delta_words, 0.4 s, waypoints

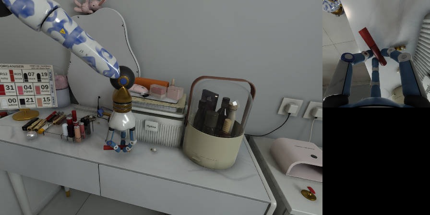R -106 376 497, 0 100 0, 79 0 61, 16, tips 0 -16 145, 18 10 146, -11 4 145. Base. Camera 419, 3 39 92, 100 -9 0

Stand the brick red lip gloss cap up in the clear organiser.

R left 50 down 2 away 4 ccw 39 tipleft 1 close 15t500502499i492496496m505500498
